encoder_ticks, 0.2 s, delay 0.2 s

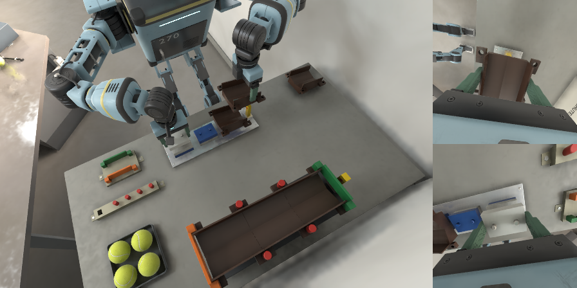R joints 123 40 -90 94 -88 91 -126, 553 -211 100, 0 1 -100, -1 -100 -1, 79. L joints 133 21 -88 85 -79 97 154, 541 82 192, -1 1 -100, 100 -1 -1, 88. Torso joints 357. Base. Camera 987 -211 794, -44 15 -89, 45 89 -7
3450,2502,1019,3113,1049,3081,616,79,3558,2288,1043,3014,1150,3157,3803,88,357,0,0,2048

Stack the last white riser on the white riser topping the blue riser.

3442,2500,1017,3112,1042,3073,616,70,3559,2288,1044,3014,1151,3157,3803,78,357,0,0,2048
